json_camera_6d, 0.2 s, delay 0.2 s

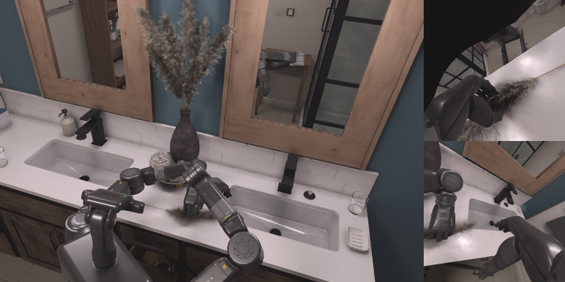R 0 230 1265, -6 81 58, 74 -36 58, 96, tips 15 -12 123, 21 106 124, 4 106 125, -13 107 122, -28 104 102. L -107 329 1507, -6 81 58, 19 -56 80, 35, tips 15 -23 124, 21 -72 125, 4 -73 125, -12 -74 122, -28 -76 109. Camera 1182, 6 -81 -58
{"right": {"position": [0.000, 0.230, 1.265], "rotation": [-0.675, -0.460, 0.576, 0.735, -0.358, 0.576], "gripper": 0.096, "thumb": [0.015, -0.012, 0.123], "index": [0.021, 0.106, 0.124], "middle": [0.004, 0.106, 0.125], "ring": [-0.013, 0.107, 0.122], "little": [-0.028, 0.104, 0.102]}, "left": {"position": [-0.107, 0.329, 1.507], "rotation": [-0.980, -0.156, 0.124, 0.191, -0.564, 0.803], "gripper": 0.035, "thumb": [0.015, -0.023, 0.124], "index": [0.021, -0.072, 0.125], "middle": [0.004, -0.073, 0.125], "ring": [-0.012, -0.074, 0.122], "little": [-0.028, -0.076, 0.109]}}

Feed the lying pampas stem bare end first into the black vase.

{"right": {"position": [0.001, 0.230, 1.265], "rotation": [-0.675, -0.461, 0.576, 0.735, -0.359, 0.575], "gripper": 0.096, "thumb": [0.015, -0.012, 0.123], "index": [0.021, 0.106, 0.124], "middle": [0.004, 0.106, 0.125], "ring": [-0.013, 0.107, 0.122], "little": [-0.028, 0.104, 0.102]}, "left": {"position": [-0.111, 0.338, 1.512], "rotation": [-0.980, -0.156, 0.124, 0.191, -0.564, 0.804], "gripper": 0.037, "thumb": [0.015, -0.021, 0.124], "index": [0.021, -0.073, 0.125], "middle": [0.004, -0.073, 0.125], "ring": [-0.012, -0.074, 0.122], "little": [-0.027, -0.076, 0.109]}}
